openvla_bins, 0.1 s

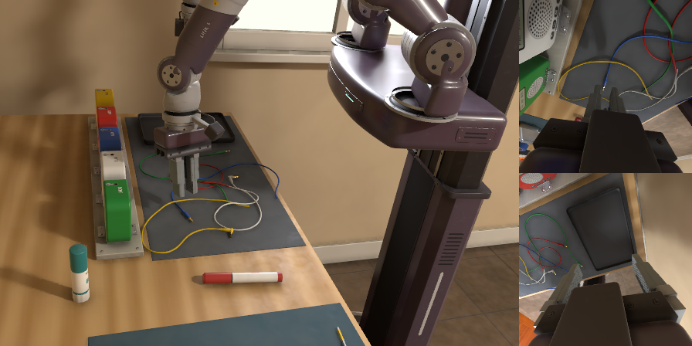R -163 -257 1291, -11 86 49, -14 -50 85, 94. L -144 28 1021, -1 93 36, 79 -22 57, 18. Camera 602, 11 -86 -49

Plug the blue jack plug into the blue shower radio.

128 128 128 128 128 128 255 128 131 130 128 129 128 49
